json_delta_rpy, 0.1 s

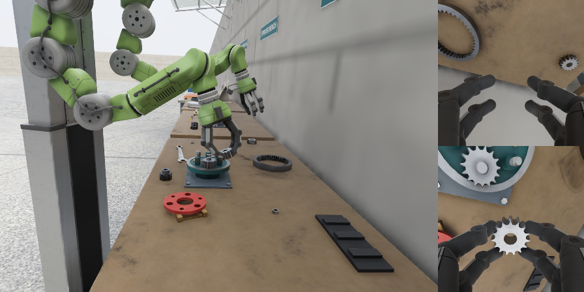R 501 -102 126, 35 6 -94, 77 55 32, 32, tips 20 -24 146, 18 24 146, -18 18 146, -18 -19 146. L 543 348 193, 40 13 -91, -48 87 -9, 39, tips 18 27 146, 18 -28 146, -18 -28 147, -18 27 147. Base. Camera 628 -853 346, -19 95 -26, 98 21 5

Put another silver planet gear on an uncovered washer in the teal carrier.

{"right": {"position": {"x": -8.4, "y": 21.7, "z": -0.1}, "rotation": {"roll": -0.7, "pitch": 3.5, "yaw": 1.0}, "grip": 0.13}}
